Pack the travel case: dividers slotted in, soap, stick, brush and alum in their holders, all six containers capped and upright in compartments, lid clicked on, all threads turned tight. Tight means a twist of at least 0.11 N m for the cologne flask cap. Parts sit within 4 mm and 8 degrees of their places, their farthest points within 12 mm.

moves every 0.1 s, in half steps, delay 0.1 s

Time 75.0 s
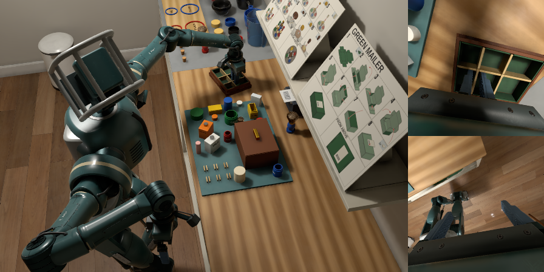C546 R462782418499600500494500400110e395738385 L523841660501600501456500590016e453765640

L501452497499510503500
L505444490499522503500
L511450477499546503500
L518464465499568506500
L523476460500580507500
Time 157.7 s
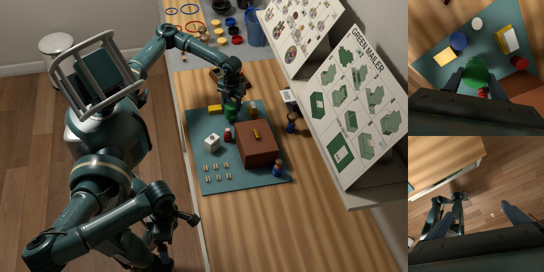C546 R462782418499600500494500400110e395738385 L516823601500600500582500443056e453761640

L501420567500468500500
L501442586500460500500
L503460597502454499500
L502476602502452499500
L502484602500452500500
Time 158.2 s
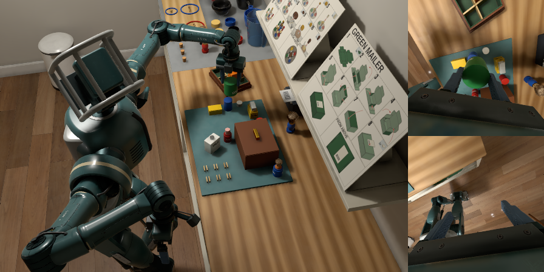C546 R462782418499600500494500400110e395738385 L516807618500600500595500469056e446759643

L502490602501452502500e486496504
L504494601503452501500e492496502
L504496601502452499500e496496500
L501498600500452500500
L502498602500450500500
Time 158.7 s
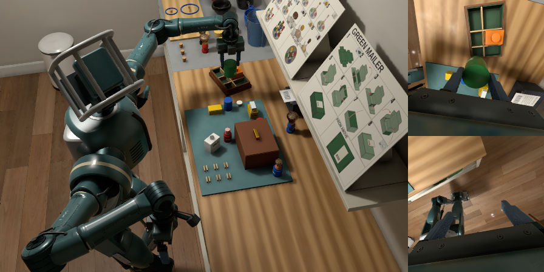C546 R462782418499600500494500400110e395738385 L517805648500600500599500517056e442759644

L502500602502452499500
L504506601502452499500
L503514597503454501500
L503532581503462501500
L502552560502472499500
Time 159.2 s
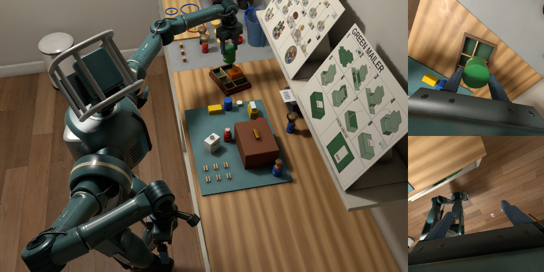C546 R462782418499600500494500400110e395738385 L517806672499600500584501554056e449758642

L503566536502484499500
L503568517500492500500
L500554504
L500534500
L500514500
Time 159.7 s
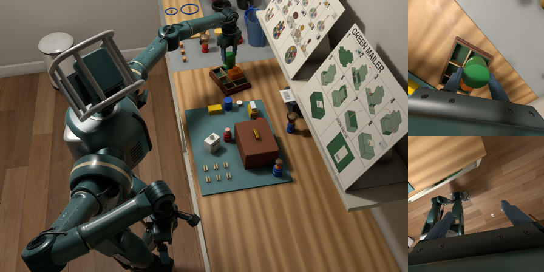C546 R462782418499600500494500400110e395738385 L517821681499600500575501566056e455763639

hold
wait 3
L499502498
L501506497
L502510499
L502510499
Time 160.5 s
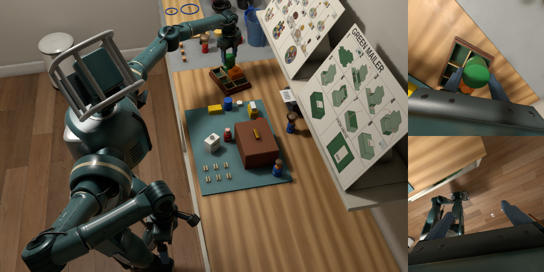C546 R462782418499600500494500400110e395738385 L517824681499600500576500566056e455764639

L500510500
L500512500
L500512500
L500510500
L500510500
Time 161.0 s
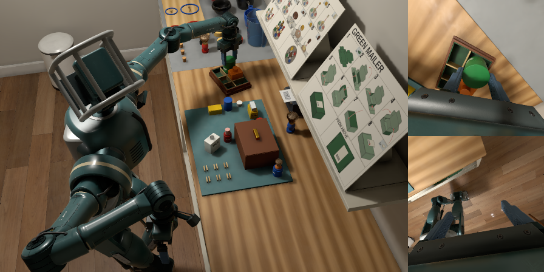C546 R462782418499600500494500400110e395738385 L517827680499600500576500566056e455765639

L500510500
L500512500
L500512500
L500510500
L499510498
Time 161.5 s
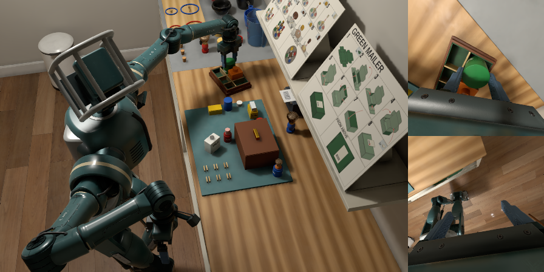C546 R462782418499600500494500400110e395738385 L517830681499600500576500566056e456767638

L499508498
L500504500
hold
hold
hold
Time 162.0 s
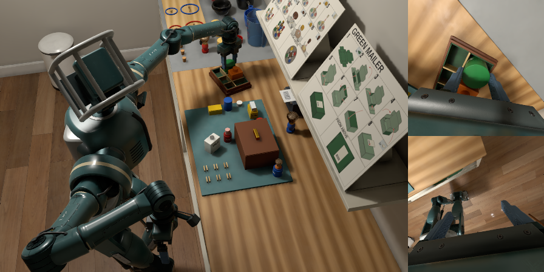C546 R462782418499600500494500400110e395738385 L517832680499600500576500566056e456767638

L500500500500500500512
hold
hold
hold
L500492500
L500476500
